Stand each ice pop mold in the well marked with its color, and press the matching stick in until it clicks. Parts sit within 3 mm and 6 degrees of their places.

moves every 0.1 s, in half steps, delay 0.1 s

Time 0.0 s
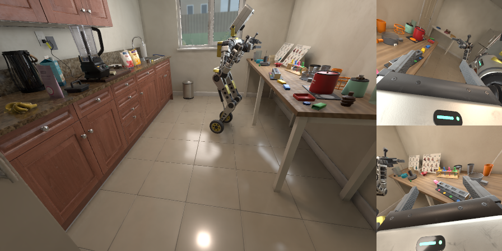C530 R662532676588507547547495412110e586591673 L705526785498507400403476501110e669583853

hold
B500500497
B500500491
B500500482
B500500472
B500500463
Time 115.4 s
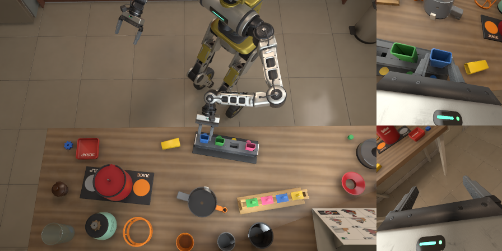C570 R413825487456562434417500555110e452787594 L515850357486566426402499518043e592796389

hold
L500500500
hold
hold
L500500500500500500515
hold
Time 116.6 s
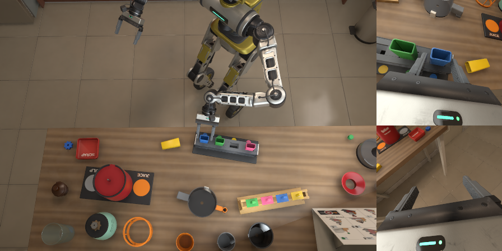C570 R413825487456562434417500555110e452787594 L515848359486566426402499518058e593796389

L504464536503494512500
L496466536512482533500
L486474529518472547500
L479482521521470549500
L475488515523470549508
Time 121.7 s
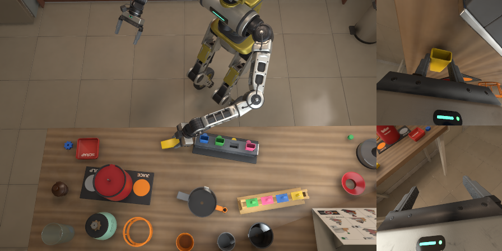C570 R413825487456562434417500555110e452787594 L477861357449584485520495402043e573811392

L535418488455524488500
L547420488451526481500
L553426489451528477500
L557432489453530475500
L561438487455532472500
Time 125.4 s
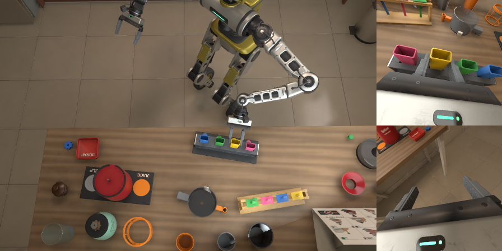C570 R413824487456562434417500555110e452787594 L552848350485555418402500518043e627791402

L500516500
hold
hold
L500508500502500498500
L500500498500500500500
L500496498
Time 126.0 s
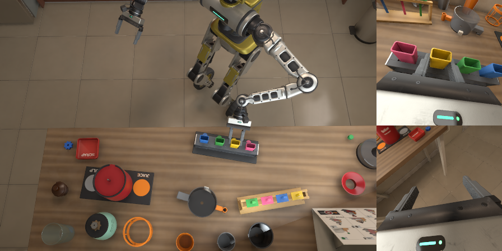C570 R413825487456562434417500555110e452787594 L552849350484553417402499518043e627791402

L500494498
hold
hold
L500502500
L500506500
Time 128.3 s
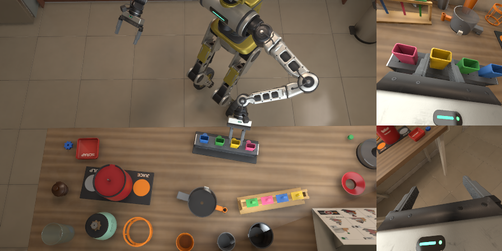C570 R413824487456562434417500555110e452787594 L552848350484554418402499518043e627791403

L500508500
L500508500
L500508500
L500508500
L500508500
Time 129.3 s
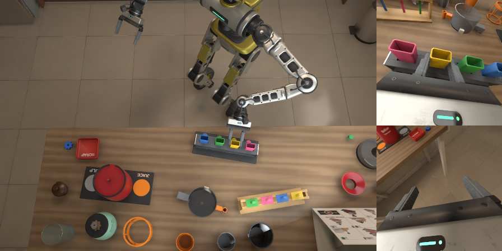C570 R413824487456562434417500555110e452787594 L552851350484554417402500518057e626792402

hold
L500498502
L501492510
L505484520500498500500
L510468535502496500500
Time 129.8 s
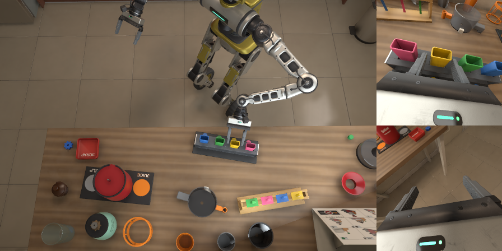C570 R413824487456562434417500555110e452787594 L553849352485554417402499518059e627791403

L518450541502490502500
L538434506504474504500
L558428457508458504485
L568438426508454506500
L571452412506458506500
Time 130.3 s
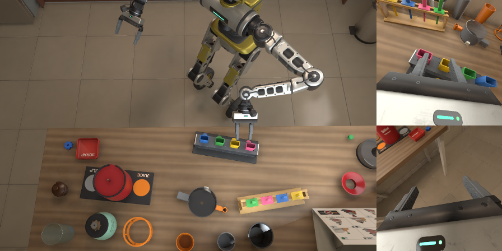C570 R413825487456562434417500555110e452787594 L565833348505558419401495490044e631787406

L571468404506464504500
L569482400504472502500
L568498397502482500500
L568512397500490500500
L568520397500500498500
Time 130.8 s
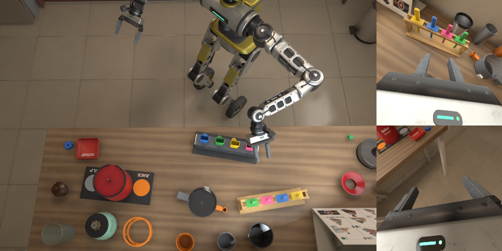C570 R413824487456562434417500555110e452787594 L584829320522561424406494467044e630787404

L565524401498510494500
L559522409496520492500
L552518421496524492500
L537512444496520494500
L520506467496516494500
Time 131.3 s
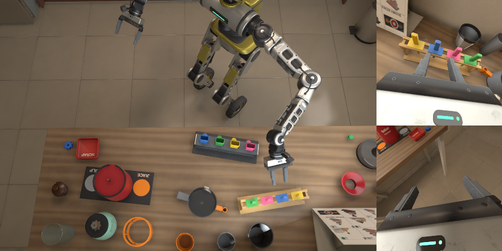C570 R413824487456562434417500555110e452787594 L600834298515559421402499481044e627789403

L507502484498510496500
hold
hold
hold
hold
L505506490
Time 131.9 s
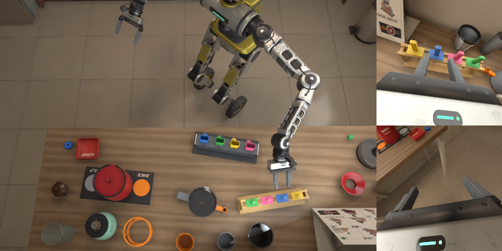C570 R413824487456562434417500555110e452787594 L600834296512559420401500485044e627789402

L507512480
L508522466
L510530454500498500500
L508532454
L506528460
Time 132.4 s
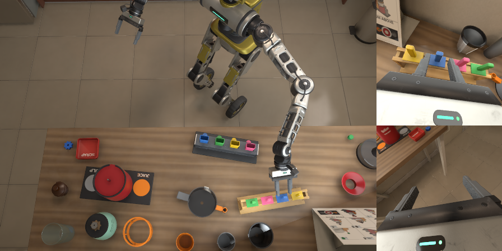C570 R413825487456562434417500555110e452787594 L603841286513559420401500484044e618794397

L505520472
L503510486
L500504494
hold
hold
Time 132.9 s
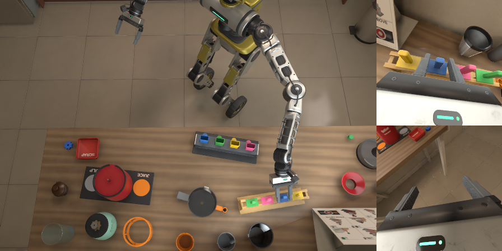C570 R413824487456562434417500555110e452787594 L604843282513559420401500484044e613796395

L500500500500500500464
hold
hold
hold
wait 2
L500486500
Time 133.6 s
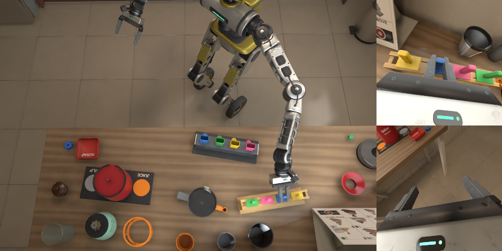C570 R413825487456562434417500555110e452787594 L604843282513559420401500484017e613796395

L500470500
L500444500
L500422502
L494410506
L483412513500502498500
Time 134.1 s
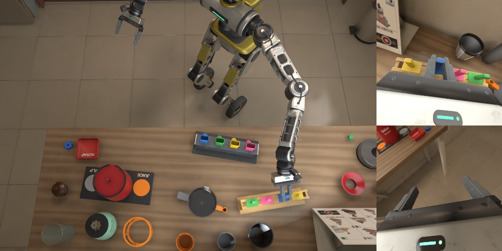C570 R413824487456562434417500555110e452787594 L603829282513559420401500484017e616791396

L452440535500504494500
L423470560500504492500
L406488573498504492500
L404496577500506492500
L404498577500508494500
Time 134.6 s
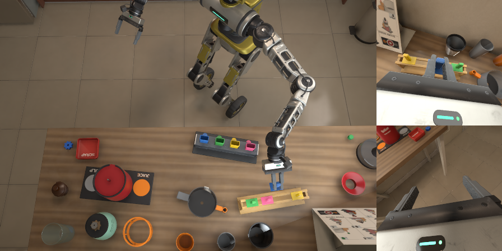C570 R413825487456562434417500555110e452787594 L585817296513557419401506488017e621789399

L402500577500508496500
L400502577502508496500
L398502577502508496500e471500482
L398500577500510498500
L400498579500510500500
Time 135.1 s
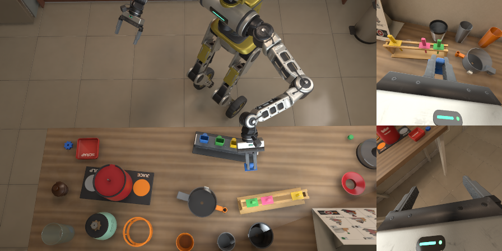C570 R413824487456562434417500555110e452787594 L558817318510557418401511496017e616789395

L400500579502512502500
L400498577502514504500
L402496579502514506500
L404496581502514508500
L410500579501514510500
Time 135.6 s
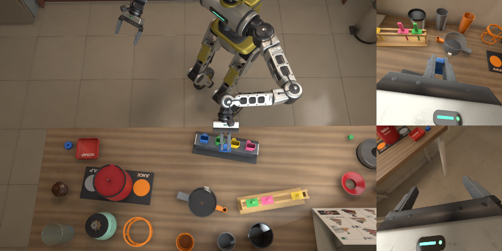C570 R413824487456562434417500555110e452787594 L531816339497558418401507508017e602792390

L420506574503514510500
L441508553504510506500e464500492
L464508530502506504500e474500497
L483504515e492502498
hold
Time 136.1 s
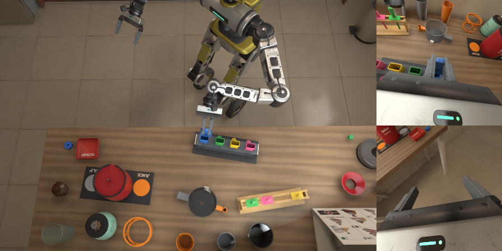C570 R413824487456562434417500555110e452787594 L514817354486559420402500517017e593794389

L500500500
hold
hold
hold
hold
L502512496
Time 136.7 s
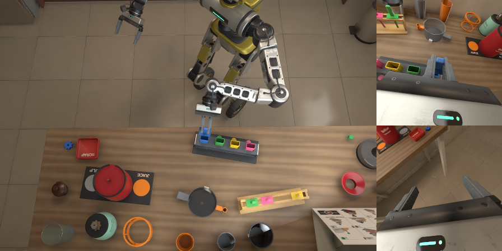C570 R413824487456562434417500555110e452788594 L514817354486559420402500517017e593794388

L504528494502502500500
L504550494
L502566498
L500566500
L498558502
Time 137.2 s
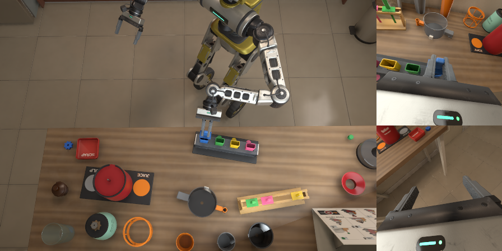C570 R413825487456562434417500555110e452788594 L515829353485559421402500518017e595798389

L498544502
L500532502
L500522500
L500514500
L502508500502500500500
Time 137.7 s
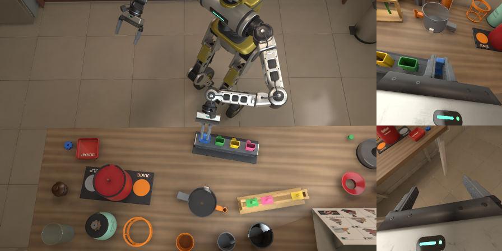C570 R413824487456561434417500555110e452788594 L514838354485559420402500518017e594801390

L502504500
L502502500
hold
hold
L502502500502500500527
hold
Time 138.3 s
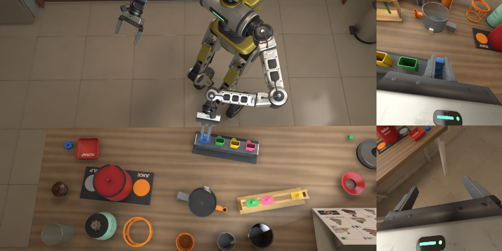C570 R413825487456562434417500555110e452788594 L515838353484559421402499518019e595801390

hold
hold
L500494506
L503488514
L505470526500498502500
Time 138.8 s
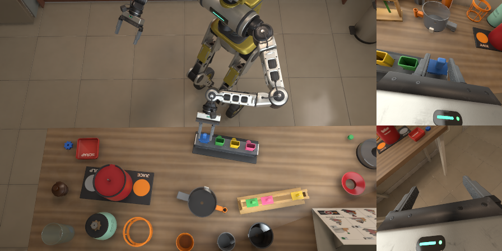C570 R413824487456562434417500555110e452788594 L515838355485560421402499518044e595801390

L504446540498496504500
L495434520498494508500
L475432473499490514500
L469444448499492514500
L476468455497496510500
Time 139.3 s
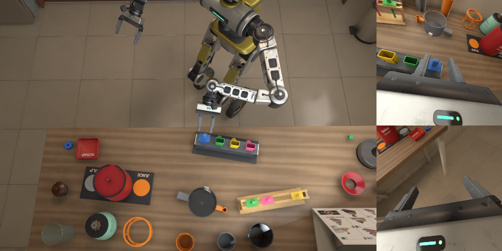C570 R413824487456562434417500555110e452788594 L512822355484557419401491513044e591797389

L488486471
L495494488
hold
hold
hold
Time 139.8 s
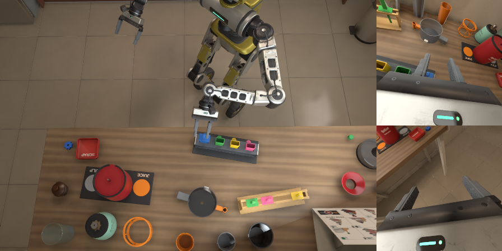C570 R413824487456562434417500555110e452788594 L510819350484556419401488512044e590797388

B501500504
B501500517
B500500534
R502500496 L504502498 B500500548
B500500559
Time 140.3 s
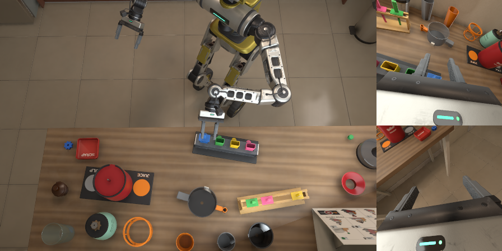C570 R416824474463561430412500547110e444788584 L525819347491556417401488503044e601797392

R500500498 B500500564
B500500564
B500500557
B500500547
B500500532
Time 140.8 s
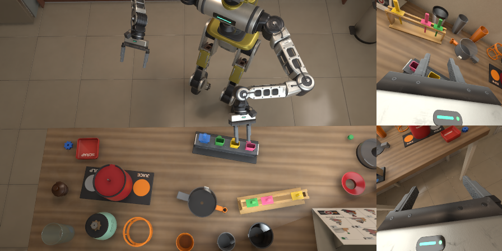C570 R428825444479562424404500526110e430787557 L562819345510556418403488481044e627797407

R498500502 B500500515
R498500504 L496498500 B507500504
B521500503
B537500507
B546501509
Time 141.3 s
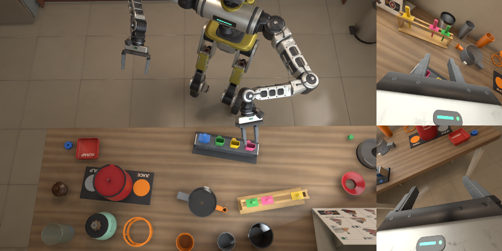C570 R425824429482561423402500522110e425788546 L564819335513556418404488476044e627797402

B545501509
L500500502 B535500507
B520500505
hold
hold
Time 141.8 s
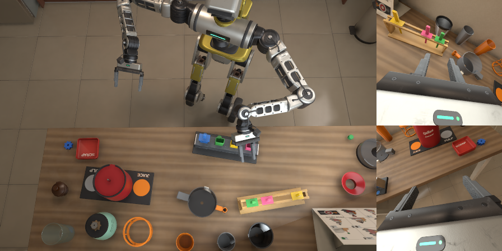C570 R421825414484562423402500520110e417788528 L562819323515556419404489474044e622797389

hold
hold
L500502498
hold
hold
hold
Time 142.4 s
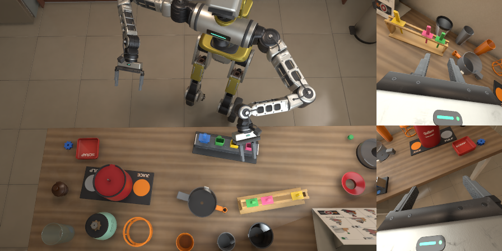C570 R422824415484562423402500520110e418788529 L562819324515556418404488475044e623797389

L503510482504498498500
L508520460508498496500
L510534430512500495500
L513546405512504493500
L514550393507510490500
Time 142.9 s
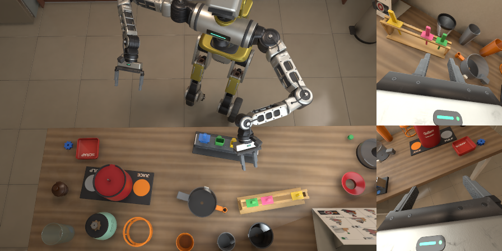C570 R422824415484562423402500520110e418788529 L564826309517562423404495474044e617798387

L514546397499516490500
L510532420494516494500
L507520448494514496500
L501510474
hold
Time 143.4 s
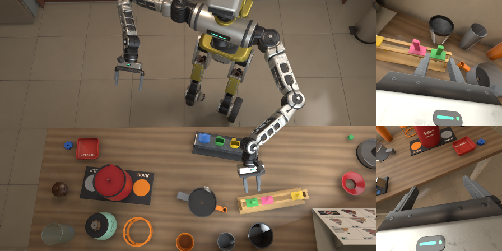C570 R422824415484562423402500520110e418788529 L567835291512559420401500485044e611800385

L498500500498502500500
hold
hold
hold
L501504490
L503510480
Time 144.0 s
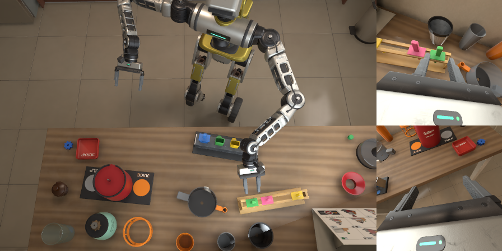C570 R422824415484562423402500520110e418788529 L567835290511559420401500486044e611800385

L504522466
L504530456
L504532456
L504528462
L503520474
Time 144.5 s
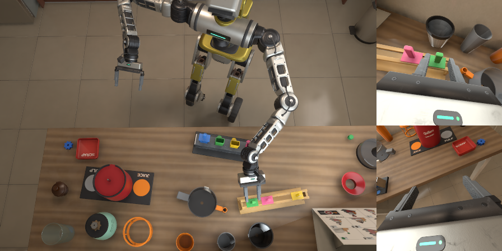C570 R422824415484562423402500520110e418788529 L568842280512559420401500486044e601803383

L503510486
hold
L500500498
L500500498500498500464
hold
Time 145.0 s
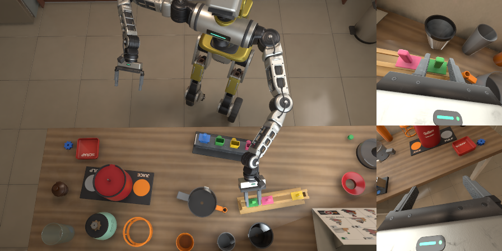C570 R422824415484562423402500520110e418788529 L568844277512559420401500486044e599803383

L500500500500500500500
hold
hold
hold
L500490500
L500476500
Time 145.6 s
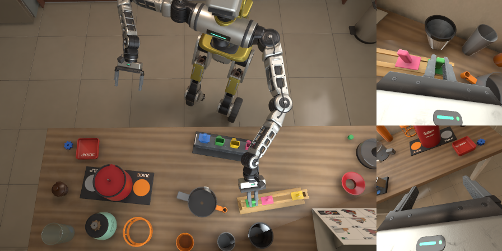C570 R422824415484562423402500520110e418788529 L568843277512559420401500485017e599803383

L500452500
L500432500
L500412500
L496406506500502502500
L480430535498514506500
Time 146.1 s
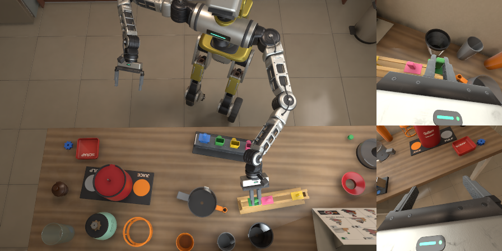C570 R421825415484562423402500520110e418788529 L567821279509559420401499488017e602795382

L464462566497526510500e579494520
L455480586497532514500e585500527
L446488601499534514500e580502532
L442494613501532512500
L442496615502526508500
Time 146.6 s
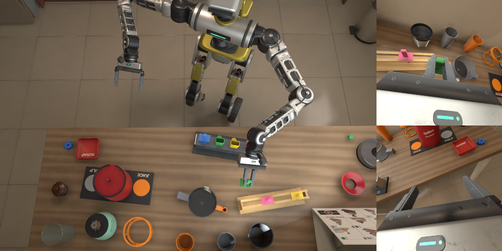C570 R422825415484562423402500520110e418788529 L555816302482557419402489514017e623795389

L444498615502520504500
L444498615500516500500
L446498615500508496500
L450500613500502492500
L454504606501496488500
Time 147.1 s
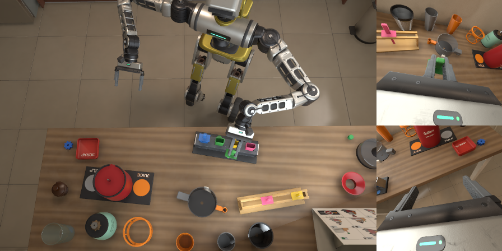C570 R422824415484562423402500520110e418788529 L541815334474557422404490525017e625795390

L459510594501490486500
L468512572501490488500
L480508545500492492500
L491506524500496494500
L495504510
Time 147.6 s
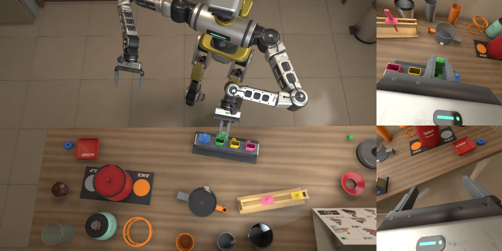C570 R422824415484562423402500520110e418788529 L534817350485559420402500519017e613797385

L498502504500498500500
hold
hold
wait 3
L498514496
L496530494
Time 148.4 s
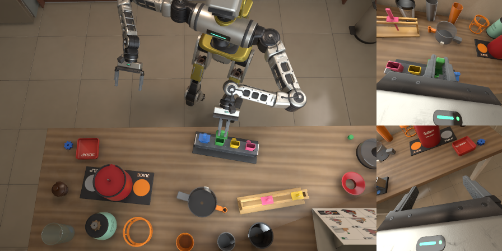C570 R422824415484562423402500520110e418788529 L533818351486559420402500518017e612797385

L496550496
L498564500
L500566502
L502558500
L502544500
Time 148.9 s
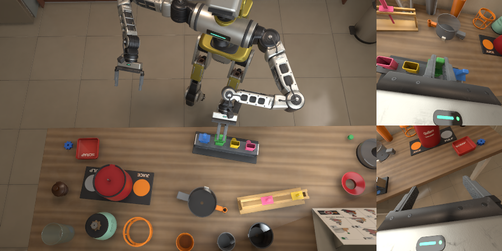C570 R422824415484562423402500520110e418788529 L533834350486559420402500518017e613804386

L500532500
L500522500
L500514502
L500510500
L498506498
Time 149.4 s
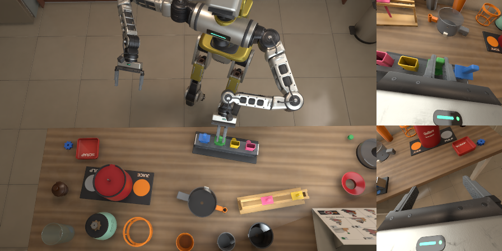C570 R422824415484561423402500520110e418787529 L533838350486558420402500517017e613806387

L500504498
hold
hold
L500500500
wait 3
L500500500500500500527
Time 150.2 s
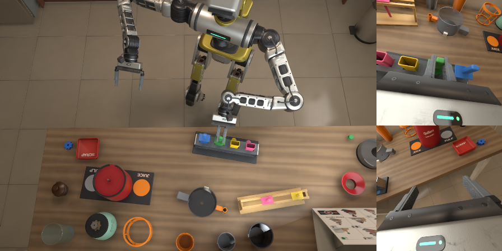C570 R422824415484562423402500520110e418788529 L533838350486559420402500518017e613806387

hold
hold
hold
hold
L502496508
L503488518
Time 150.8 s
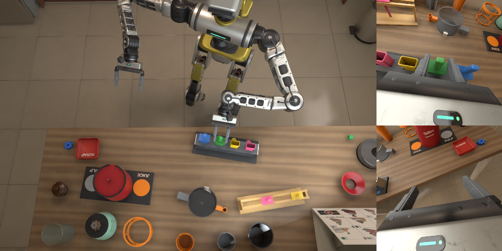C570 R422824415484562423402500520110e418788529 L533838350486559420402500518044e613806387

L510466531502502506500
L518446537501502512500
L536438504503500524500
L553440453504500534500
L564454419506500532500
